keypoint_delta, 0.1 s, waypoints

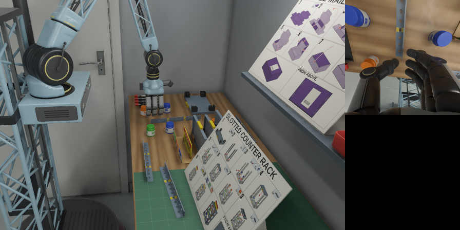R -80 637 1288, 0 100 0, 25 0 -97, 16, tips 0 -21 176, 30 18 178, 0 18 178, -30 19 178. Base. Camera 1509, 1 45 89, 100 -3 0

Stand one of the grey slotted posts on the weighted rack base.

R500510501499501503502501495t500500500i500501500m500501500r500500500 B501500500
